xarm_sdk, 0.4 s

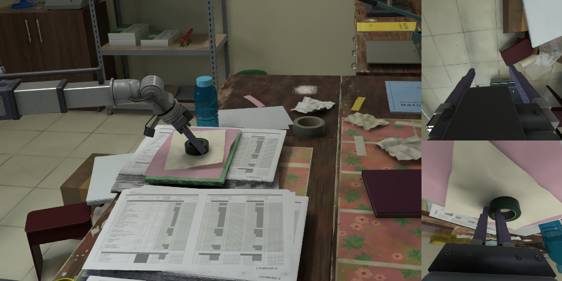R 282 -859 80, 31 -41 -86, 80 61 0, 15. L 793 169 47, 0 0 -100, 0 -100 0, 80. Camera -1036 -1253 744, 87 24 -42, 23 -97 -7
right.set_servo_cartesian([281.8, -859.1, 80.3, 180.0, 31.1, 127.2])
right.set_gripper_position(156)
left.set_servo_cartesian([792.9, 169.3, 46.7, -179.9, 0.0, 0.0])
left.set_gripper_position(850)

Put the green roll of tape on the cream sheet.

right.set_servo_cartesian([282.0, -859.1, 80.0, 180.0, 31.0, 127.2])
right.set_gripper_position(507)
